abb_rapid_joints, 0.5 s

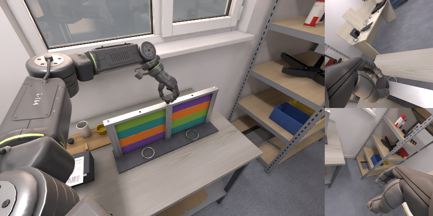R joints 105 76 -85 112 82 -76 32, 503 -333 392, -1 0 -100, 100 10 -1, 40, tips 13 12 105, 20 66 105, 5 65 105, -8 34 55, -18 33 50. L joints 98 59 -105 74 130 -66 -68, 560 322 263, 1 0 -100, -30 95 0, 24, tips 15 -21 104, 20 -57 105, 5 -57 105, -8 -36 47, -18 -35 43. Torso joints 739. Base. Head 34 41. Camera 122 48 667, 62 42 -66, 57 -82 0
T_ROB_R: MoveAbsJ [105.3,75.7,-84.9,111.5,81.9,-75.5,31.5], vmax, fine, tool0;
T_ROB_R: g_MoveTo 40.5;
T_ROB_R: Set_thumb [12.6,12.4,104.6];
T_ROB_R: Set_index [19.8,65.6,105.4];
T_ROB_R: Set_middle [5.2,65.4,105.4];
T_ROB_R: Set_ring [-8.1,33.8,55.4];
T_ROB_R: Set_little [-18.2,33.0,49.8];
T_ROB_L: MoveAbsJ [98.5,59.0,-105.0,73.6,130.4,-66.3,-67.9], vmax, fine, tool0;
T_ROB_L: g_MoveTo 23.6;
T_ROB_L: Set_thumb [14.9,-21.0,104.2];
T_ROB_L: Set_index [20.3,-56.9,104.5];
T_ROB_L: Set_middle [5.2,-57.3,105.4];
T_ROB_L: Set_ring [-8.5,-35.6,47.2];
T_ROB_L: Set_little [-18.0,-35.1,42.9];
Set_torso [738.9];
Set_base [0.0,0.0,0.0];
Set_head [34.5,41.4];

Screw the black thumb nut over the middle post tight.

T_ROB_R: MoveAbsJ [105.4,75.7,-84.8,111.5,82.0,-75.6,31.5], vmax, fine, tool0;
T_ROB_R: g_MoveTo 40.7;
T_ROB_R: Set_thumb [12.7,12.5,104.6];
T_ROB_R: Set_index [19.7,65.5,105.3];
T_ROB_R: Set_middle [5.1,65.4,105.4];
T_ROB_R: Set_ring [-8.1,33.8,55.2];
T_ROB_R: Set_little [-17.8,32.9,49.2];
T_ROB_L: MoveAbsJ [112.3,67.0,-119.8,99.5,88.1,-43.7,14.7], vmax, fine, tool0;
T_ROB_L: g_MoveTo 29.8;
T_ROB_L: Set_thumb [14.9,-18.9,104.2];
T_ROB_L: Set_index [20.3,-61.0,104.7];
T_ROB_L: Set_middle [5.1,-60.4,105.4];
T_ROB_L: Set_ring [-8.8,-34.9,47.8];
T_ROB_L: Set_little [-17.7,-34.5,42.9];
Set_head [34.4,41.4];
